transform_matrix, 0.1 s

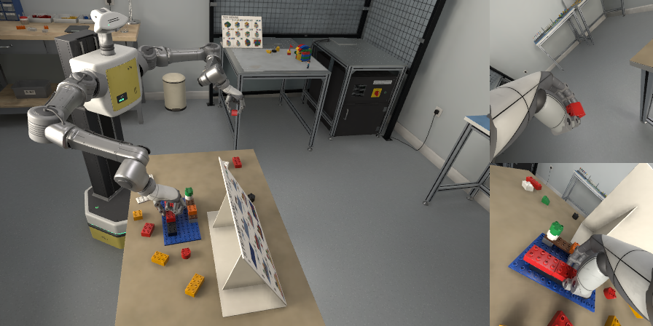R 695 -509 48, 0 1 -100, 81 59 1, 25, tips 15 30 133, 25 71 135, 8 71 134, -11 47 60. L 624 253 98, 0 0 -100, -92 -39 0, 25, tips 15 -29 133, 26 -70 135, 7 -70 135, -11 -47 60. Base. Camera 1192 -1178 884, -26 76 -59, 93 37 7
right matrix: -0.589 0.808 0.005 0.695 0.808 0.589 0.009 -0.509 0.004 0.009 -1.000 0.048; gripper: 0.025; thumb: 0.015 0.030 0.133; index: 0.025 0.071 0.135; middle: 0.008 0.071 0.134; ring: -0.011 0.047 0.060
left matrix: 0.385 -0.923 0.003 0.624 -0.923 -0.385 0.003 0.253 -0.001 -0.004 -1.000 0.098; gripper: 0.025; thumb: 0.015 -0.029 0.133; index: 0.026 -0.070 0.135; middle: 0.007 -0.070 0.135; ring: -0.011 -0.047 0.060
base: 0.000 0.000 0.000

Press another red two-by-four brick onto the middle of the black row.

right matrix: -0.589 0.808 0.004 0.695 0.808 0.589 0.009 -0.508 0.005 0.009 -1.000 0.035; gripper: 0.010; thumb: 0.018 0.070 0.115; index: 0.023 0.049 0.127; middle: 0.005 0.051 0.126
left matrix: 0.385 -0.923 0.002 0.625 -0.923 -0.385 0.003 0.253 -0.002 -0.003 -1.000 0.098; gripper: 0.010; thumb: 0.009 -0.070 0.115; index: 0.023 -0.049 0.127; middle: 0.006 -0.052 0.127; ring: -0.011 -0.046 0.060
base: 0.000 0.000 0.001
